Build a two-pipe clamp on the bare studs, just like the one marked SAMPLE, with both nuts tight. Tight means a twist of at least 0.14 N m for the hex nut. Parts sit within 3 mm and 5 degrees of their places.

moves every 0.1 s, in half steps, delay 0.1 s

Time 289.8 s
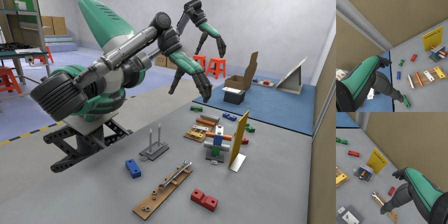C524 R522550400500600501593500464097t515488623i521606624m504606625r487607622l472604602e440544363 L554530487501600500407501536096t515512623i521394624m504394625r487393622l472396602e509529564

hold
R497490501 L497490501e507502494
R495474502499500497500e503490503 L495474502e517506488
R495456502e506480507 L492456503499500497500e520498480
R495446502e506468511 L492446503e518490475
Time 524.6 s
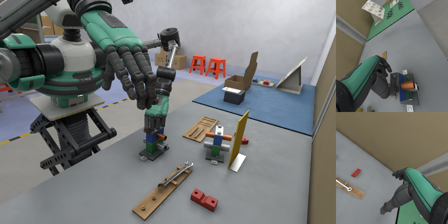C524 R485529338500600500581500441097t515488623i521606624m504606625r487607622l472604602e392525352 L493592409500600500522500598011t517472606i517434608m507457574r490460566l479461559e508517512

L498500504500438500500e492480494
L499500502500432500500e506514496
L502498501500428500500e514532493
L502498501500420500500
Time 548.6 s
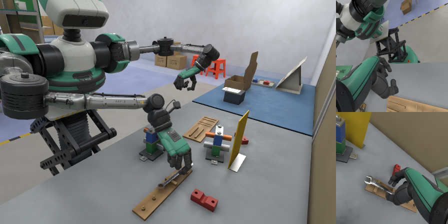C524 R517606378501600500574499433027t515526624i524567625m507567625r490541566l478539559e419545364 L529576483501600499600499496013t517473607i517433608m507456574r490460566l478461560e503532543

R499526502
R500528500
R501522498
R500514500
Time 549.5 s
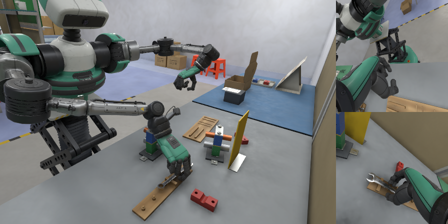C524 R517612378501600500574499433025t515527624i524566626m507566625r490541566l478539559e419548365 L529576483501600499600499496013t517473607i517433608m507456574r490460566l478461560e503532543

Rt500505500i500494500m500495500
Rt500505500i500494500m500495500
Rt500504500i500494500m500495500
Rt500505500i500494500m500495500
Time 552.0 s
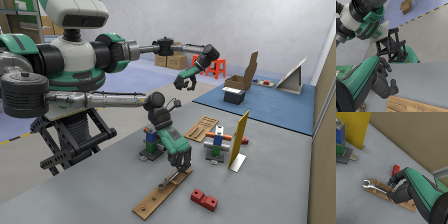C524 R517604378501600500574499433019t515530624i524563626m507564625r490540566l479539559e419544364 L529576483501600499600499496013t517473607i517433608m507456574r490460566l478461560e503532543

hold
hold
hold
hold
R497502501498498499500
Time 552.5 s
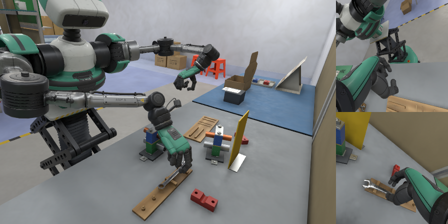C524 R517604378501600500574499433027t515526625i524567626m507567626r490540566l479539559e419544364 L529576483501600499600499496013t517473607i517433608m507456574r490460566l478461560e503532543

R497506503497494497500
R494510504498492495500
R493510506498492495500
R496508505497492497500
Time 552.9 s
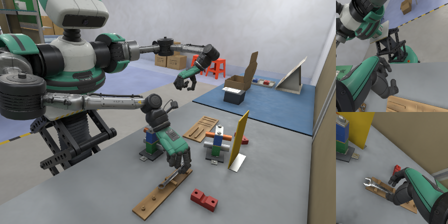C524 R516606379504600498577496437027t515526625i524567626m507567626r490540566l479539559e417545363 L529576483501600499600499496013t517473607i517433608m507456574r490460566l478461560e503532543

hold
hold
hold
R500510500
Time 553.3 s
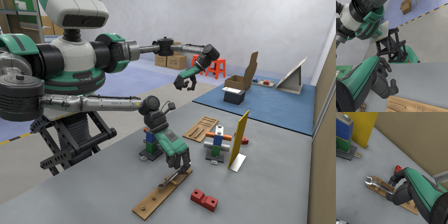C524 R516607379504600497578495438027t515526625i524567626m507567626r490540566l479539559e416545362 L529576483501600499600499496013t517473607i517433608m507456574r490460566l478461560e503532543

R497520501498502499500
R497524501
R500520500
R500512500
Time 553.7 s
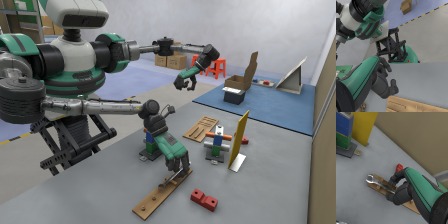C524 R516612379505600496578494437027t515526625i524567626m507567626r490540566l479539559e417548363 L529576483501600499600499496013t517473607i517433608m507456574r490460566l478461560e503532543

hold
hold
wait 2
R501500498
hold
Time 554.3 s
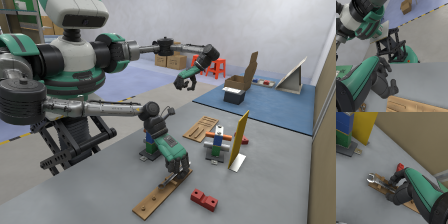C524 R516612379505600496578494437027t515526625i524567626m507567626r490540566l479539559e417548363 L529576483501600499600499496013t517473607i517433608m507456574r490460566l478461560e503532543

R498500499
hold
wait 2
Rt500507500i500494500m500494500
hold
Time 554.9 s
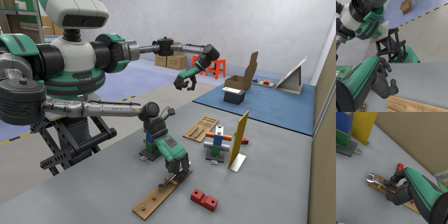C524 R516612379505600496578494437026t515526625i524567626m507567626r490540566l479539559e417548363 L529576483501600499600499496013t517473607i517433608m507456574r490460566l478461560e503532543

Rt500506500i500494500m500494500
Rt500505500i500494500m500494500
Rt500505500i500494500m500494500
Rt500500499i500493500m500499500
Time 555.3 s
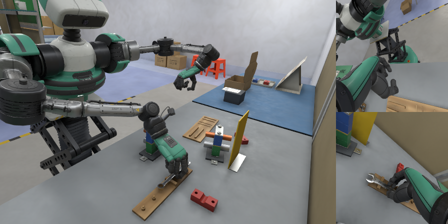C524 R516612379505600496578494437012t515533625i524560626m507560626r490540566l479539559e417548363 L529576483501600499600499496013t517473607i517433608m507456574r490460566l478461560e503532543

Rt500506498i499497499m499497498
Rt501513495i499495497m499494496r500500497l500501498
Rt502519494i498494496m499492496l501500497
Rr500500497l501501497
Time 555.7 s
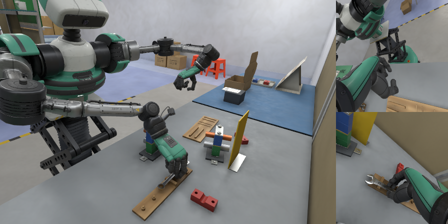C524 R516612379505600496578494437010t515534624i524558626m506558625r490541564l478540558e417548363 L529576483501600499600499496013t517473607i517433608m507456574r490460566l478461560e503532543

Rt502516495r500500497l501501498
Ri499492498l500500498
R500494500m500493497r499500497l500500498
R500486500
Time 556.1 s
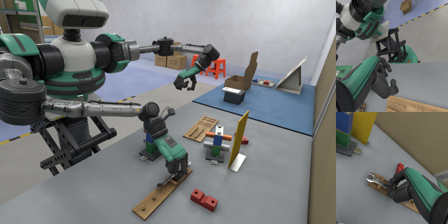C524 R516612379505600496578494437009t515535624i523559626m506558625r491540561l479540555e417548363 L529576483501600499600499496013t517473607i517433608m507456574r490460566l478461560e503532543

R500480500i499492497r500501497l500501498
R500478500
R499482502e501486498
R499490502r500501498l500501498
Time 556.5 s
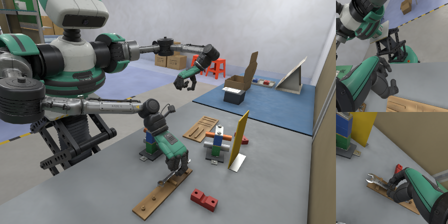C524 R516608379505600496578494437009t515535624i524558625m506558625r490541558l479541553e417546362 L529576483501600499600499496013t517473607i517433608m507456574r490460566l478461560e503532543

hold
R500498500
Rr499501499
R501488503500496500500
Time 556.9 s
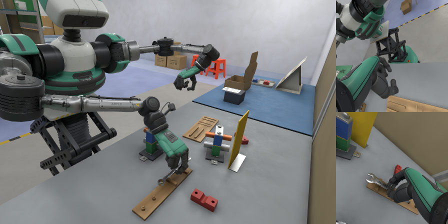C524 R516608379505600496578494437009t515535624i524558625m506558625r490542556l478542551e417545362 L529576483501600499600499496013t517473607i517433608m507456574r490460566l478461560e503532543

R502470510500488500500
R504458521500468500500
R507452538499442502500
R508450550500422504500e485476489
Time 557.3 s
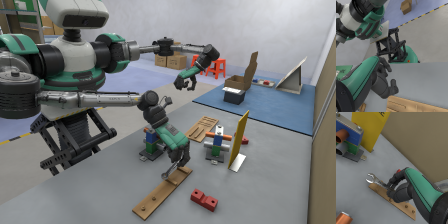C524 R517600384505600497591495459009t515535624i524558625m506558625r490543556l478542551e414542361 L529576483501600499600499496013t517473607i517433608m507456574r490460566l478461560e503532543

R511448558500410504500e494476495
R513446559499406502500
R513446559499406502500
R513446559501406503500
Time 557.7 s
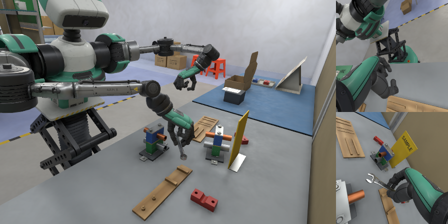C524 R519590395504600498598497517009t515535624i524558625m507558625r490543556l478542551e414539360 L529576483501600499600499496013t517473607i517433608m507456574r490460566l478461560e503532543

R512448560500406504500
R510464555501412503500
R509488548501424503500
R507518534499446502500
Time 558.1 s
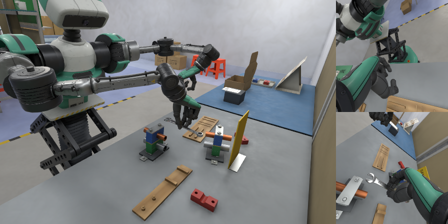C524 R522581408501600500562499579009t515535624i524558625m507558625r490543556l478542551e427542372 L529576483501600499600499496013t517473607i517433608m507456574r490460566l478461560e503532543

R503542519e520516524
R500542504500494500500
R498520499
hold
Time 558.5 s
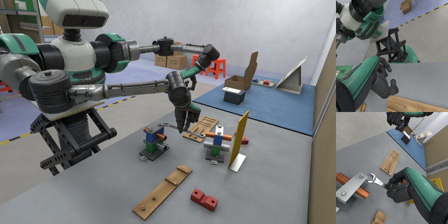C524 R522589411501600500553499585009t515535624i524558625m507558625r490543556l478542551e430545375 L529576483501600499600499496013t517473607i517433608m507456574r490460566l478461560e503531543

hold
R495502502505502498500
R490504502508502497500
R488504501
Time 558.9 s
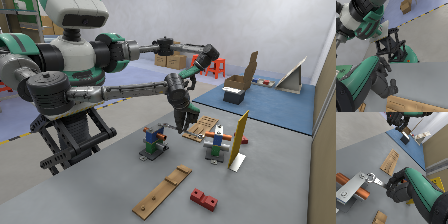C524 R522589411502600502553497585009t515535624i524558625m507558625r490543556l478542551e429546374 L529576483501600499600499496013t517473607i517433608m507456574r490460566l478461560e503531543

R488500501503500499500
R490498502
R492498503
R495500502
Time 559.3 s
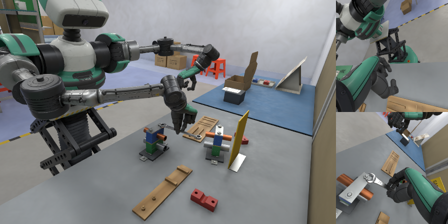C524 R519589412503600504553495584009t515535624i524558625m507558625r490543556l478542551e426547371 L529576483501600499600499496013t517473607i517433608m507456574r490460566l478461560e503531543

hold
hold
hold
R492498503
R487498505
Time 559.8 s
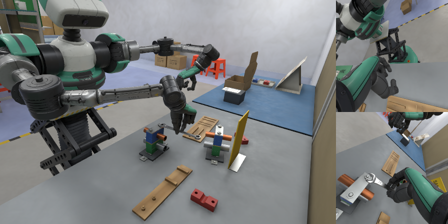C524 R519589412503600504553495584009t515535624i524558625m507558625r490543556l478542551e426548371 L529576483501600499600499496013t517473607i517433608m507456574r490460566l478461560e503531543

hold
hold
hold
R497498501
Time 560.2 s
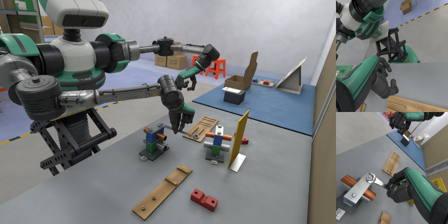C524 R518589412503600504553495584009t515535624i524558625m506558625r490543556l478542551e425548370 L529576483501600499600499496013t517473607i517433608m507456574r490460566l478461560e503531543

hold
R495498496500508500500
R493498492500516500500
R492498490500518500500i498491497
R493498490500516500500
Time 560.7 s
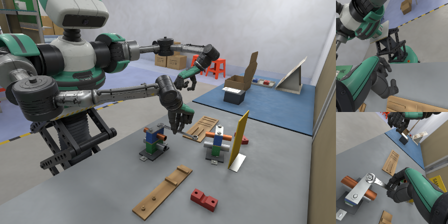C524 R517589411503600504560495580009t515535624i524558625m506558625r490543556l478542551e422548367 L529576483501600499600499496013t517473607i517433608m507456574r490460566l478461560e503531543

R496498494500510500500
hold
hold
R494498493500512500500e488490488
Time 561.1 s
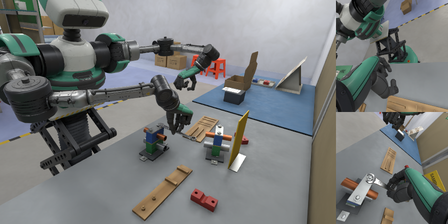C524 R516589410503600504564495577009t515535624i524558626m507559625r490543556l478542551e421547366 L529576483501600499600499496013t517473607i517433608m507456574r490460566l478461560e503531543

R491498487500524500500e477486479
R487500485500526500500e474488480
R488500488500522500500
R493498492500514500500
